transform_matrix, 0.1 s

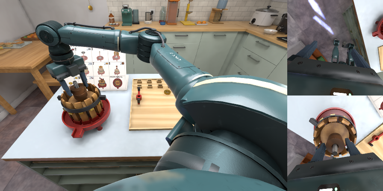R 551 -194 200, -1 -1 -100, 8 -100 1, 63. L 413 225 341, 0 0 -100, 0 -100 0, 110. Base. Head -50 41. Camera 84 -64 509, 49 -58 -66, -76 -65 0
right matrix: 0.996 0.084 -0.007 0.551 0.084 -0.996 -0.006 -0.194 -0.008 0.005 -1.000 0.200; gripper: 0.063
left matrix: 1.000 0.000 0.000 0.413 0.000 -1.000 0.000 0.225 0.000 0.000 -1.000 0.341; gripper: 0.110
base: 0.000 0.000 0.000
head: -0.869 0.717

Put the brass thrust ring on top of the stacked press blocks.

right matrix: 0.996 0.085 -0.007 0.551 0.085 -0.996 -0.005 -0.194 -0.008 0.005 -1.000 0.207
head: -0.867 0.717
